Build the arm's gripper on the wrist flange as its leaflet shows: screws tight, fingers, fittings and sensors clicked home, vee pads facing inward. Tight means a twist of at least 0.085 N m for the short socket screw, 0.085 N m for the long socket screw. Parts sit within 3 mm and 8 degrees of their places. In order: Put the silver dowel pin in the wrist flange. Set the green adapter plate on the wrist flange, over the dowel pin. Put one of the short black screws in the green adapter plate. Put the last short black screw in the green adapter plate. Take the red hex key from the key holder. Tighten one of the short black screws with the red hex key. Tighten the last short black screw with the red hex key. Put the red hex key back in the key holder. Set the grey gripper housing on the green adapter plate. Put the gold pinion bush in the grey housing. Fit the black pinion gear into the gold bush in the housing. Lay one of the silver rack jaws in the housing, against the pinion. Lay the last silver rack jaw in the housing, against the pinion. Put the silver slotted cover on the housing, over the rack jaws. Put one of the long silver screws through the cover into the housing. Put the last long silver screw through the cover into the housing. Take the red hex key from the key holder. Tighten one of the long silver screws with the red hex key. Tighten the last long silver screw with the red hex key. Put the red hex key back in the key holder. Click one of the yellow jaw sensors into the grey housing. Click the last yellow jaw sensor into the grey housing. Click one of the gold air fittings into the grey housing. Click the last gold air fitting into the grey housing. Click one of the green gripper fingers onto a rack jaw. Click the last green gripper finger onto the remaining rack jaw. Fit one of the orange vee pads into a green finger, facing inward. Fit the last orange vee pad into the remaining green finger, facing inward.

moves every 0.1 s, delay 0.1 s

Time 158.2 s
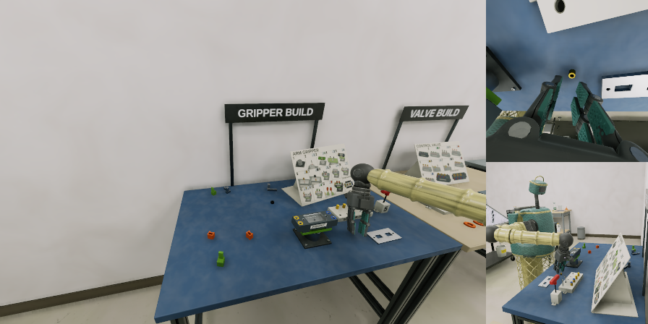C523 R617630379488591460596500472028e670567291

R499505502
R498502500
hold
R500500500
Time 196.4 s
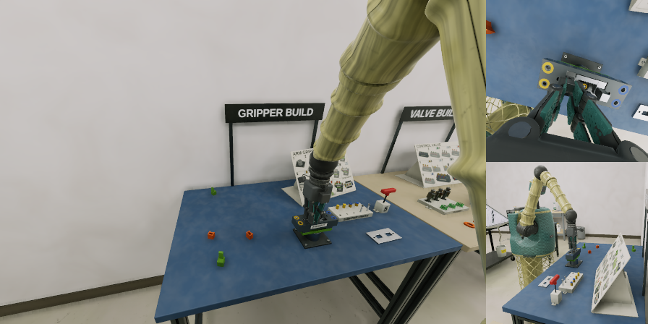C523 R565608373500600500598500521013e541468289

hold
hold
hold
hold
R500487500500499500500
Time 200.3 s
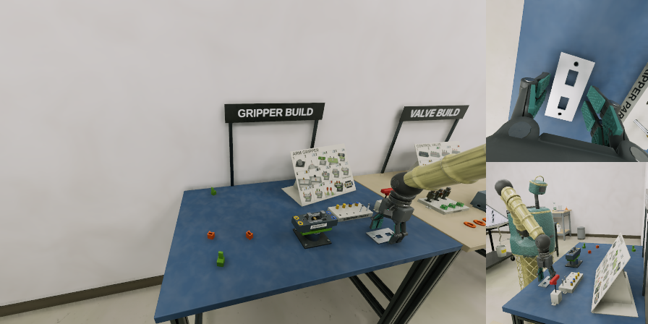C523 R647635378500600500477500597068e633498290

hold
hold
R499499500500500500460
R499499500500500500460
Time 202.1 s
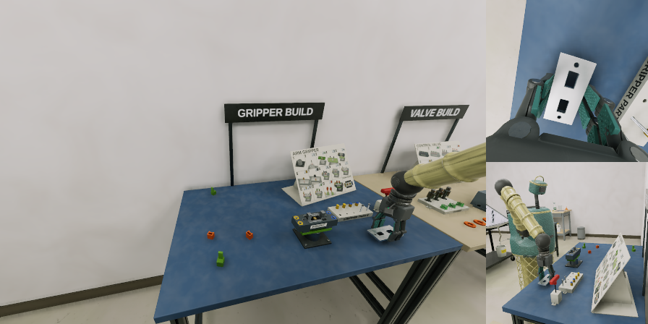C523 R647628378500600500477500597055e631494284

R478446500e483475479
R467450500e478475483
R457459499
R450469499
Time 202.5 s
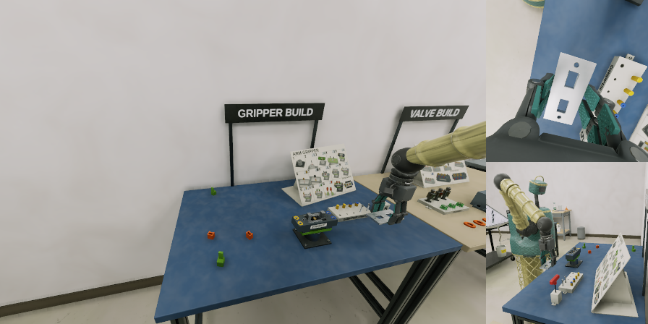C523 R636605378501600500477500597055e622483277

R444480500e472482497
R440488500500501501500e473485500
R440493500e471486503
R440494500e470488505
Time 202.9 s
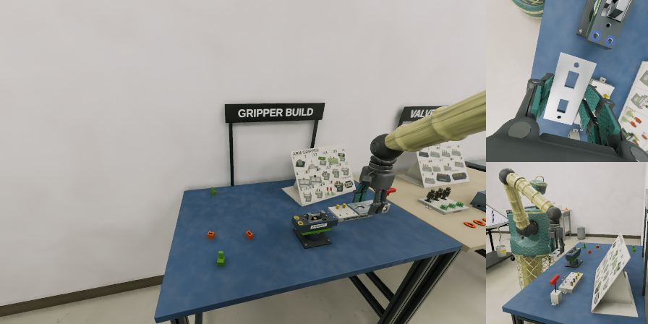C523 R611597378501600500478500598055e608475277

R438496500e470489507
R439498500e470490508
R443502500500501501500e471493509
R449505499e473495510
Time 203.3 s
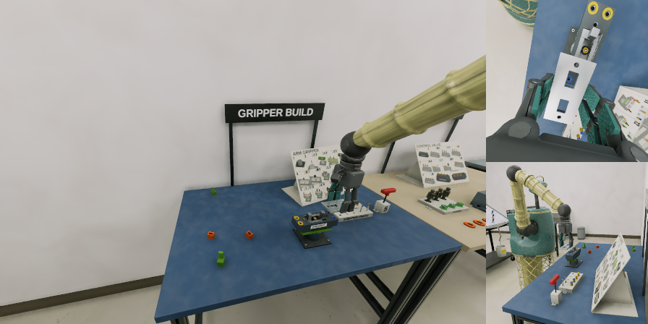C523 R588596378501600500478500598055e598471279

R464509500e482498510
R478513500e490501511
R490512500e497503508
R497507500e500502504
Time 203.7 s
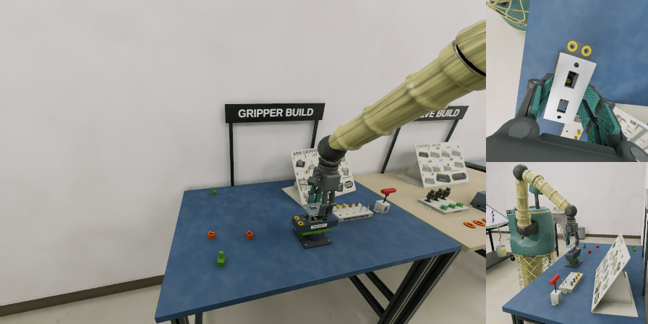C523 R571601378500600500479500598055e588470285

Re501501502
hold
R500500500
hold
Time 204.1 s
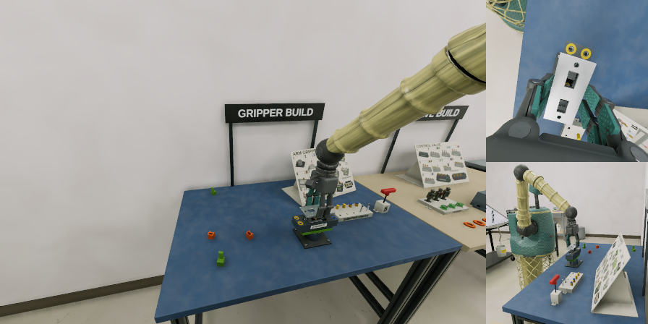C523 R571602378500600500479500598055e588470285

hold
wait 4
R500501500
R500503500500500499500
R500504500
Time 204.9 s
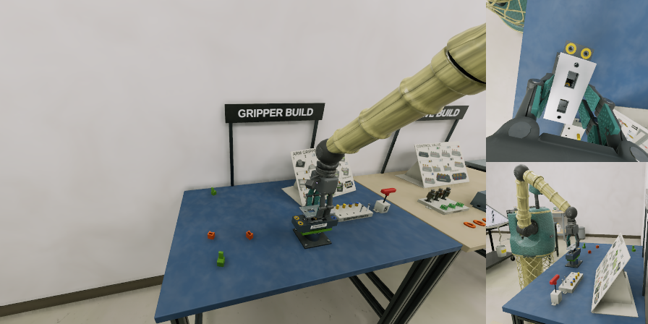C523 R571603378500600500479500598055e588471285

R500504500
R500504500
R500504500
R499502500
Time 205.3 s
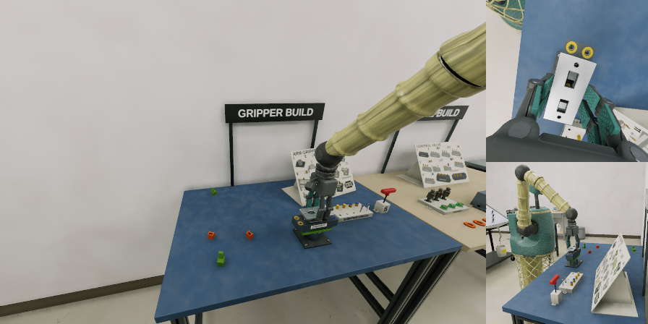C523 R571605378501600500479500598055e587471287

hold
hold
hold
R499507500
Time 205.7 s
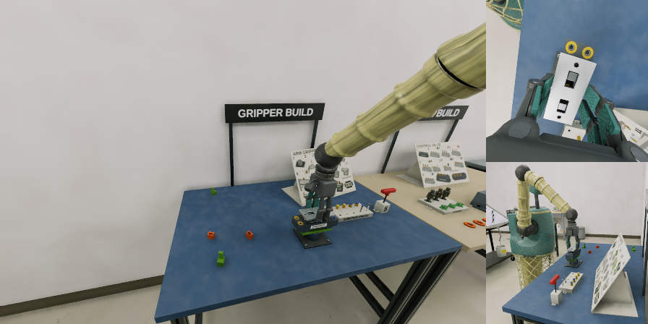C523 R571605378501600500479500598055e587471287

R499513500
R500512500e503505507
R501507499
hold
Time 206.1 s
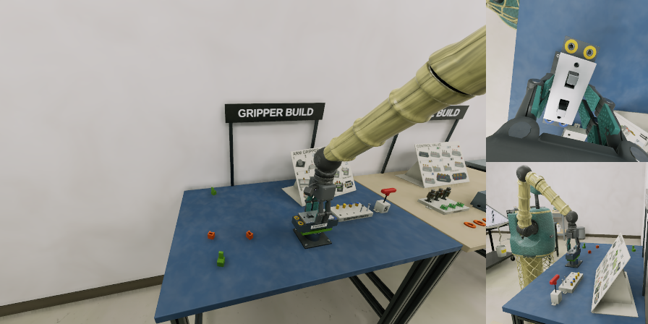C523 R571610378501600500479500598055e587472290

R499500499
hold
hold
R500500500500500500512
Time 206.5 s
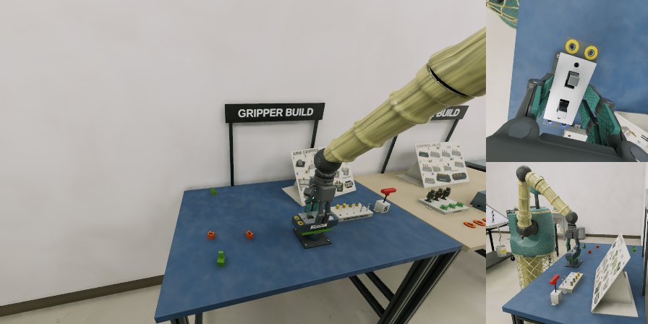C523 R571610378501600500479500598055e587473290

hold
R500500500
hold
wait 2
R502486501500499500500
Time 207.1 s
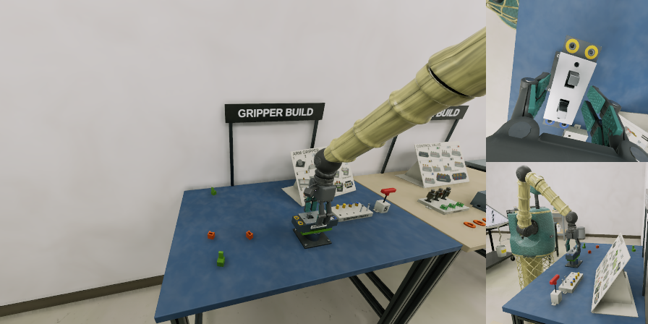C523 R571610378501600500479500598067e588473290

R507472504500497500460
R522469512500488500460
R539475521500479500463e544512493
R551487527500474500500e554522501
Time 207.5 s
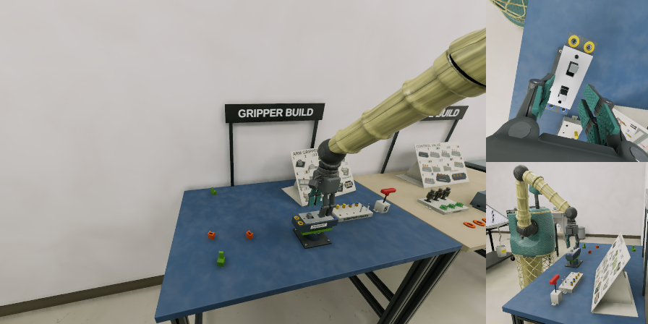C523 R578599382501600500466500594029e599474286

R555497528500473500500
R554503528500472500500
R554506528500471500500e546534512
R556509528500471500500e543536512
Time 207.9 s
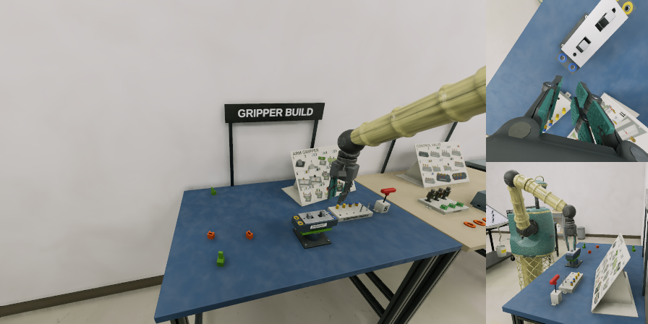C523 R602598394500600500431500572026e620487289

R557510528500472499500e538537513
R555511528501472499500
R553512528501472499500
R550516526501474499500
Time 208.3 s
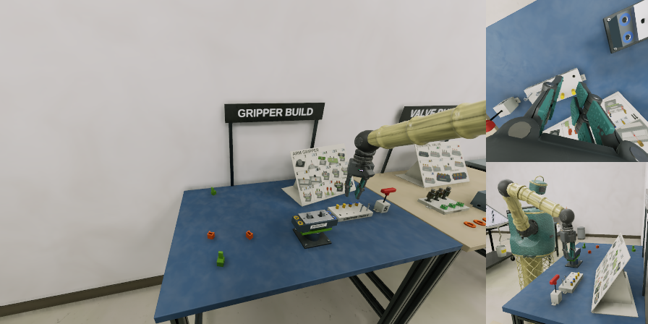C523 R623601405500600500409500541026e632500293

R544521523501477500500e520535516
R530524516501484500500e515528513
R516523508501491499500e508518510
R505515503e503508505
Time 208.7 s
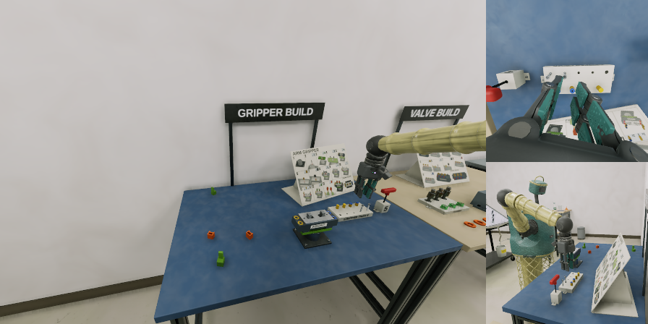C523 R643611415499600500400499508026e641516301

R499508500e501503502
R497502500e501502501
Re500501501
hold
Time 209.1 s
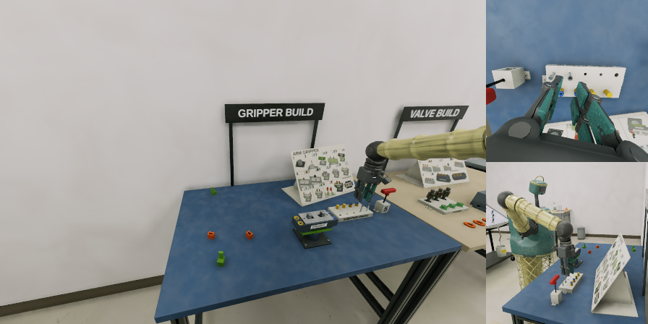C523 R644614416500600501400500506026e642517302

hold
hold
hold
hold
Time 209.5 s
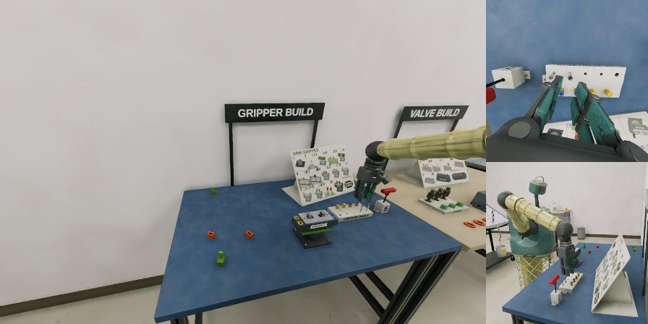C523 R643614416500600501400500506026e642517302

hold
hold
R499509499499499500500
R499518499
R500516500
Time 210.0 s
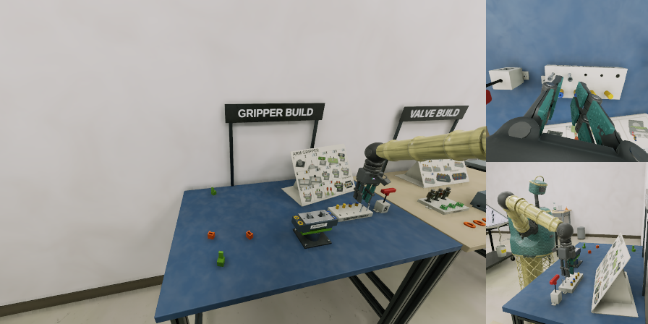C523 R643617415500600500400500505026e642517303

R501508499
R500502499
R499500499
hold
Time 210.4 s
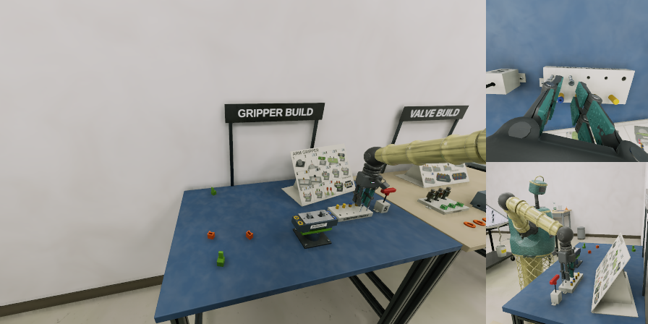C523 R644621415500600500400500505026e642519304

R498499500500500499474
R498499501
R500499500500500500500
hold
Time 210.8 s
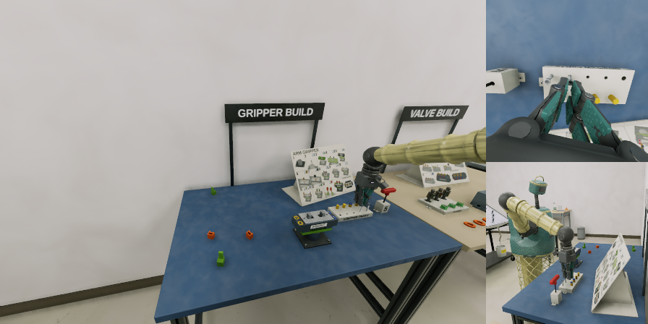C523 R644621415501600500400501505009e641518304

R499499500
hold
R499499499
hold
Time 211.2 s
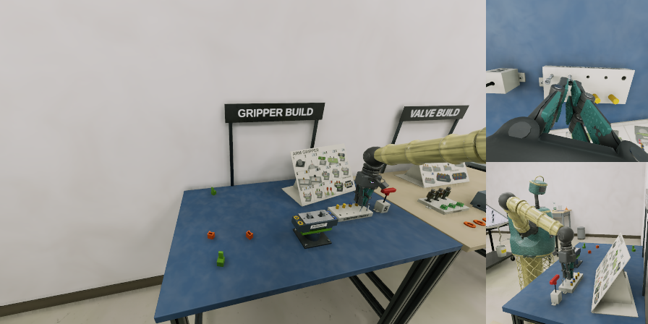C523 R643621415500600500400500505009e641518304

R500500500
R499493501
R499480500
R493466496500503500500e498486489
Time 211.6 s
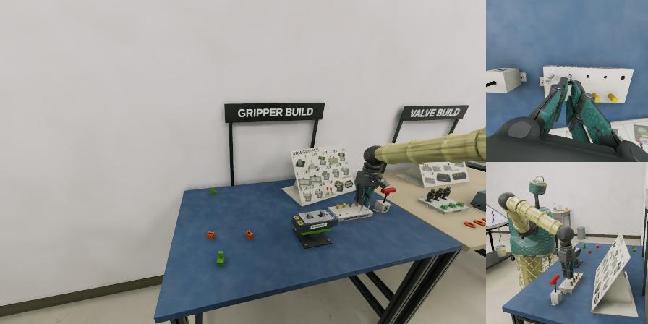C523 R643619415500600500400500505009e641518304

R483456490500508500500e494478484
R471456484500515500500e487469481
R459462477500521500500e481463479
R451470471499526500500e477460478
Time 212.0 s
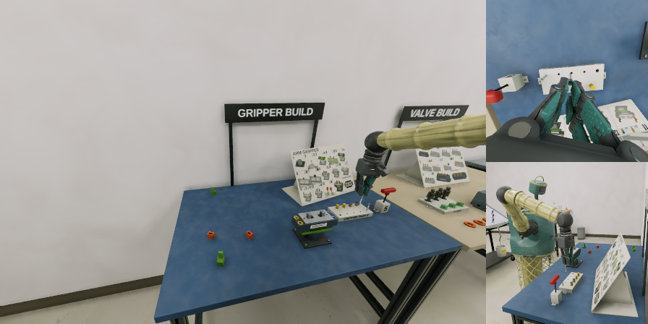C523 R634601410500600501402500522009e638508297

R448476469499528500500e473461479
R446481469499529500500e468461480
R445485468499529500500e464463482
R445487468499529501500e461464482
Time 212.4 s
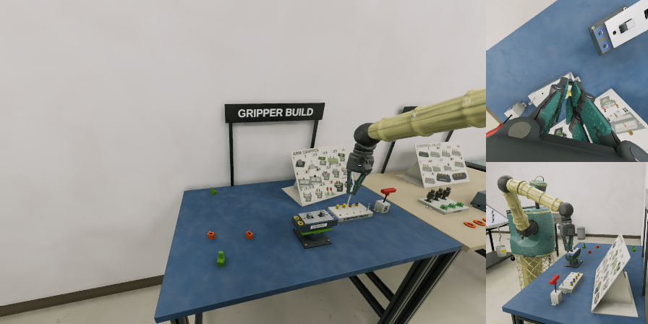C523 R609591395501600501424500565009e622487285

R446491469499529501500e459468484
R454497474499524500500e464475489
R468506482499517500500
R482511490500510501500
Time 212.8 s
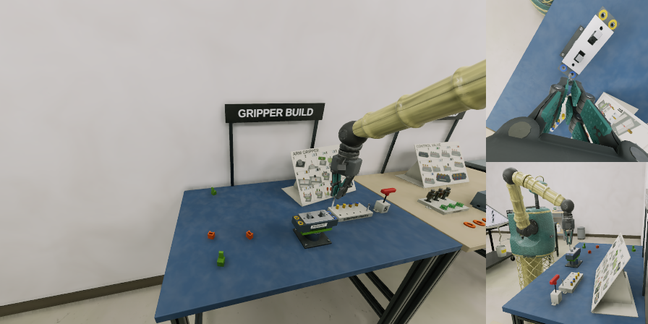C523 R590590384501600500451501587009e607475280

R493511497
R498506499
R499502500
hold
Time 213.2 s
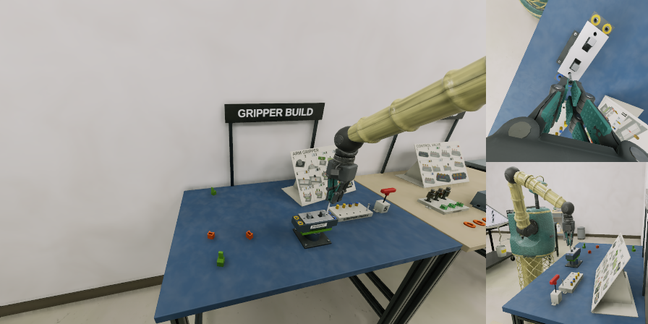C523 R588593383500600500454500589009e605475281

hold
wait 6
R500502499
R500504499500501500500
R500504500
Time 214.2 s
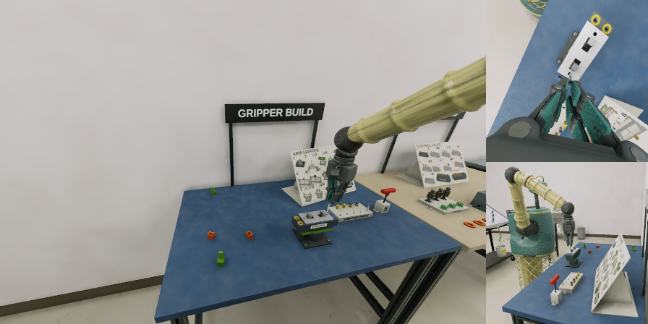C523 R588593383500600500454500589009e605475281

R500504500
R500504500
R499503500
R499502500
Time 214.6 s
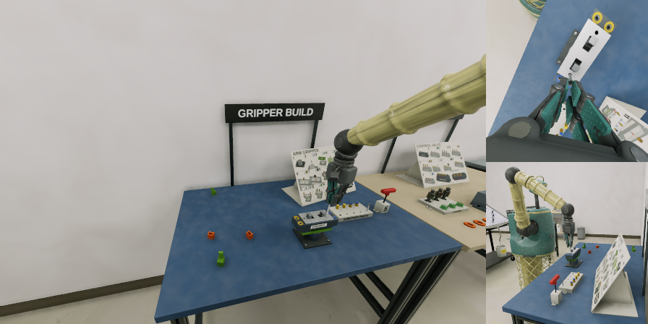C523 R588596383500600500455500589009e605475282

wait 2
R499499500
R499501500
R499510500
R500520500
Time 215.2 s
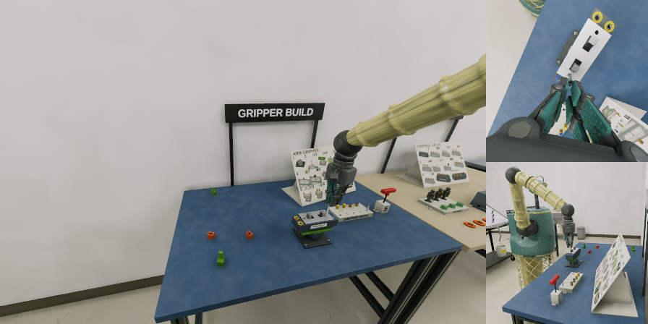C523 R588597383500600500455500589009e605476283

R500524500e503507512
R501522499
R501514498
R499508499
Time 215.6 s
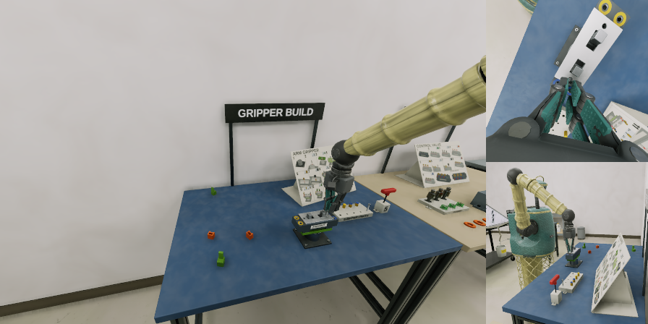C523 R588607383500600500455500589009e605478288

hold
hold
R500502498499500500512
hold
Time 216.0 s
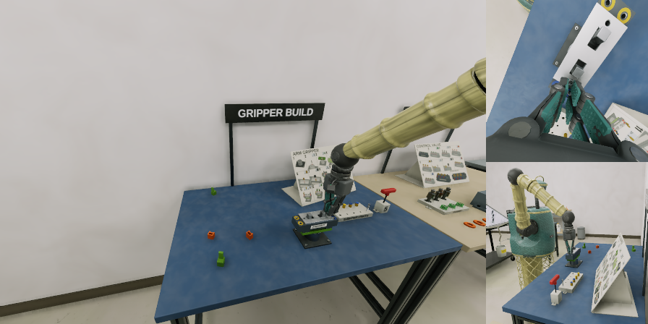C523 R588608383500600500455500589008e605478288

hold
hold
hold
hold
R504488503500495500500
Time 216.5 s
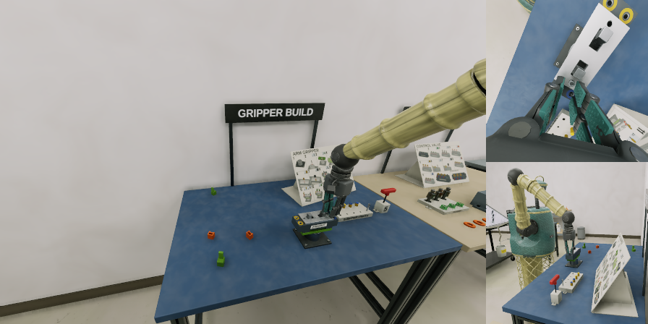C523 R588608382500600500455500589020e605479288

R512479507500489500505
R528481515500476500500e534516494
R543490524500462500500e551531501
R552500529500457500500e554539506
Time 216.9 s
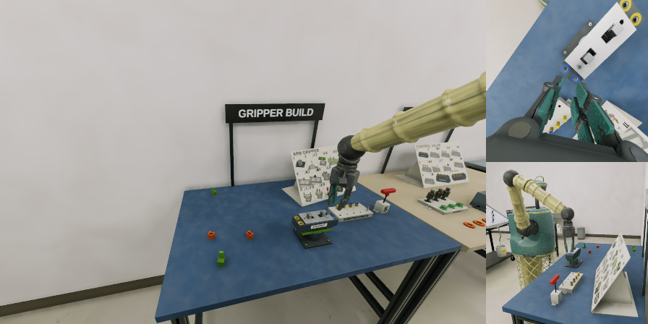C523 R597600388500600500432500573025e614481286

R553505529500455500500e549542509
R551506528500455500500e543543511
R552507528500455500500e538542511
R552510528501456500500e531541512
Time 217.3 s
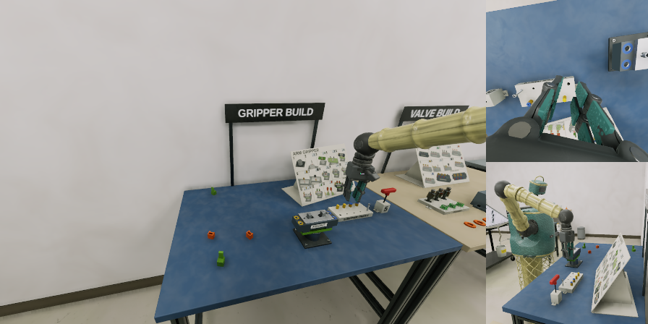C523 R623603402500600499400500505025e639504291

R551512527501457500500e525539513
R548513525501459499500e520537515
R542515523501462499500e515534516
R530517517501472499500
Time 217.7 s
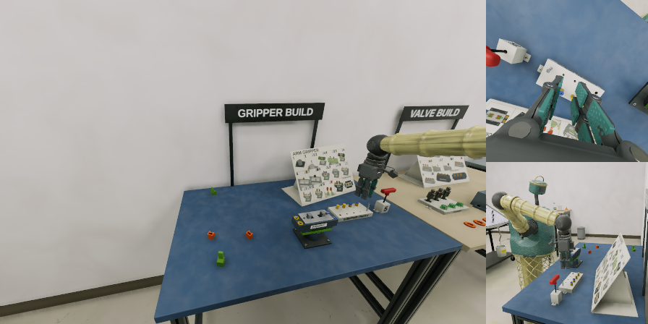C523 R644608413500600499416499446025e648521297

R518517511501483499500
R507512505501492499500
R500507502
R498503500
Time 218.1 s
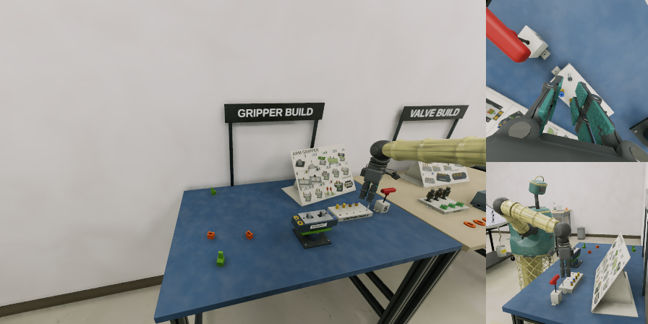C523 R649614416500600500426500433025e649526300

R498501500
hold
R499499500
hold
hold
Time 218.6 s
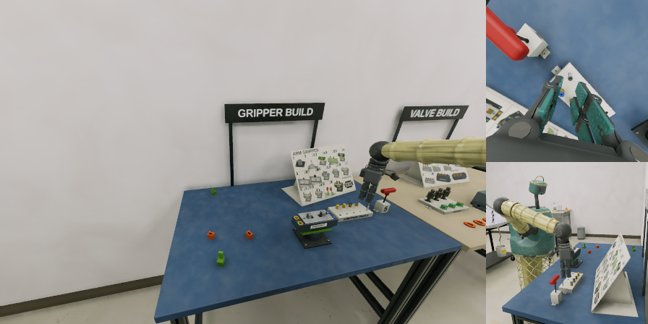C523 R649615416501600500425501433025e649525300

hold
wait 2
R499508499
R500516499
R501516499
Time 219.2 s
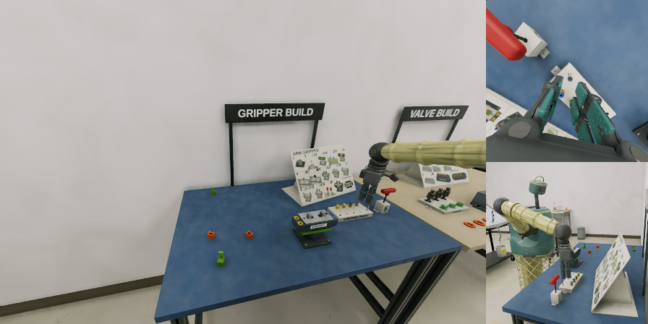C523 R649618416501600500425501433025e649527301

R500509499500500501500
R499502499
hold
R499499500500500499474
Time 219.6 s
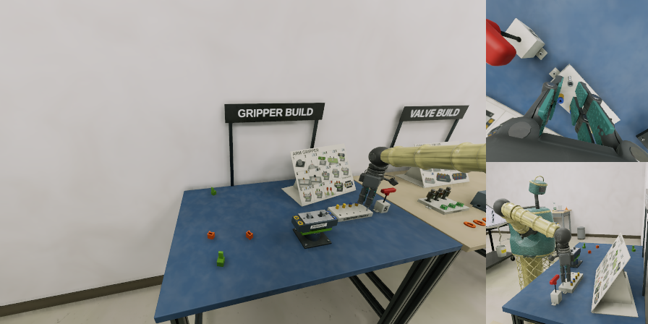C523 R649621416500600500425500433025e650528301

hold
R499499500500500500500
hold
hold
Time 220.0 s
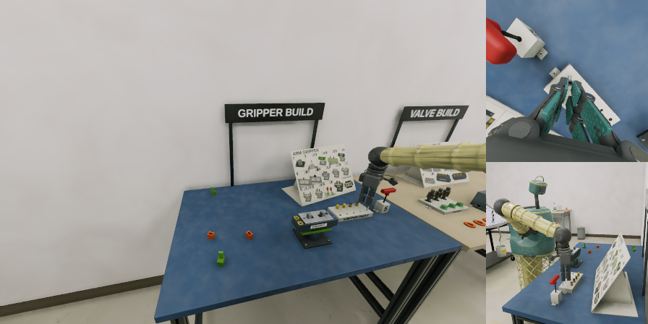C523 R649621416500600500425500433009e650527301

hold
R498499500
hold
R499499500
R499497500
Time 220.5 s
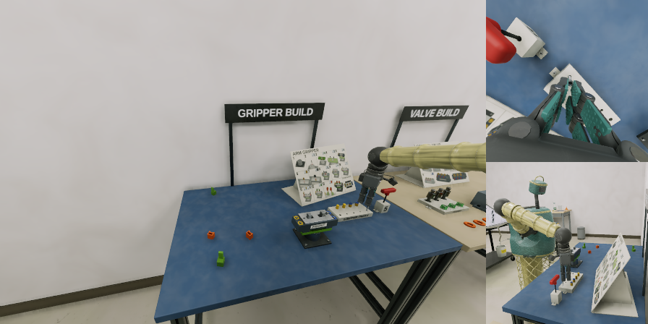C523 R649621416500600500425500433009e649527301

R499487500
R498475499e500494495
R493463497500499500500e499489491
R486456494500497500500e497483489
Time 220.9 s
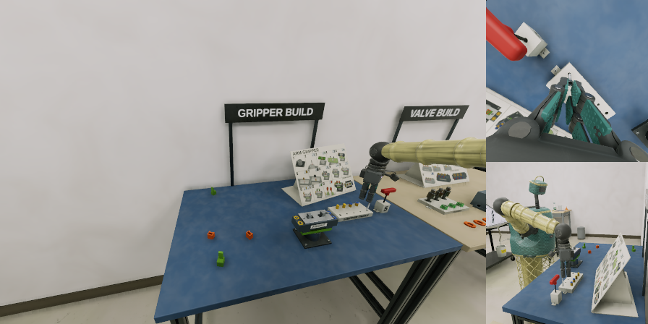C523 R648611415500600500426500433009e649524299

R473457489500493500500e496480486
R461463483499490500500e496479483
R453471479499489500500e497481484
R448478478499488500500e497483485
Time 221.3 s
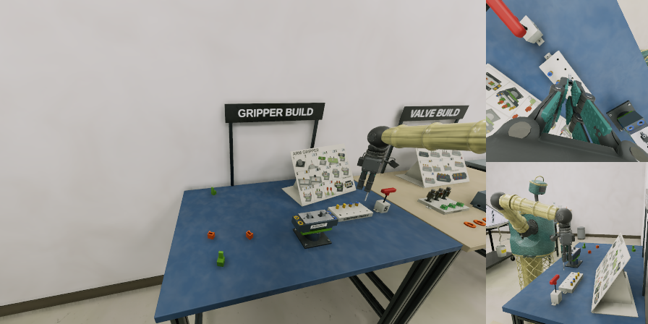C523 R633595409501600501435501424009e648515291

R447485477499488501500e496486488
R445488477499487501500e495487490
R444489477499487501500e494488493
R445490477499487501500e493488495
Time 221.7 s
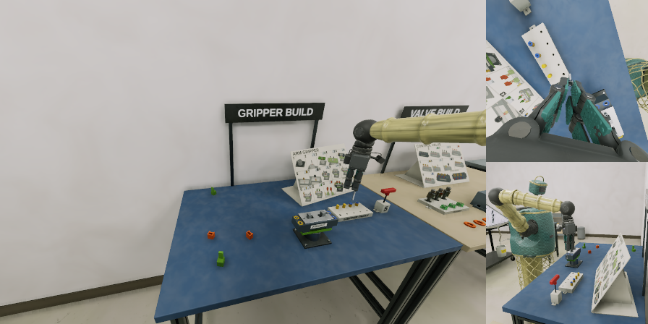C523 R609589399501600501451501413009e646509286

R444490477500487501500e492488496
R445490477500487501500e491488498
R444490477499487501500e489488500
R444491477499487501500e487488503
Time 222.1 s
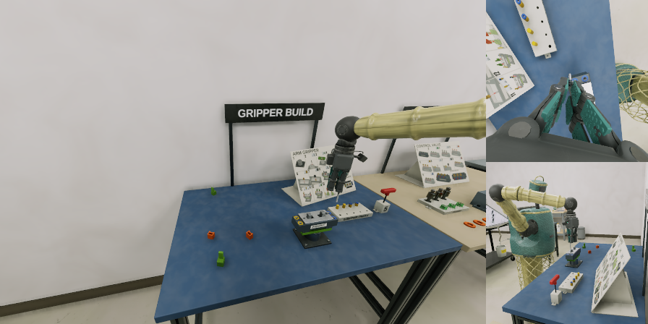C523 R585585389500600501469501405009e641503285

R443494477499487500500e486489505
R445498477500487501500
R450507479500488501500
R457514482499490501500
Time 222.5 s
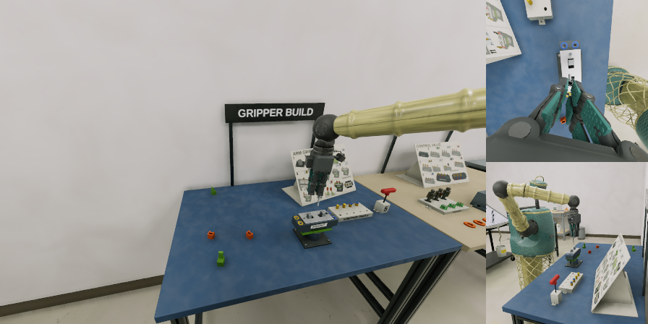C523 R562584379501600501488501401009e635498287

R471520488499493501500
R486521495
R496516498500499501500
R499509500e503505504
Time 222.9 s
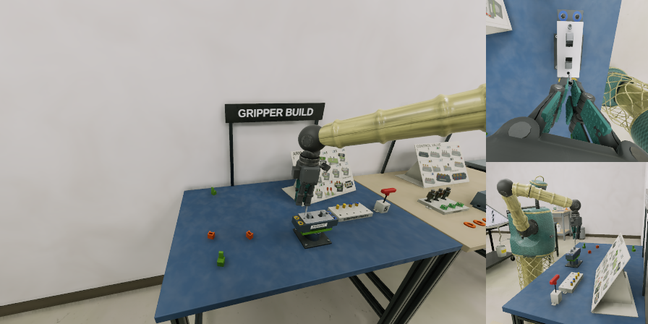C523 R554592375500600500495500400009e631497291

R499503500
hold
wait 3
R500500499
hold
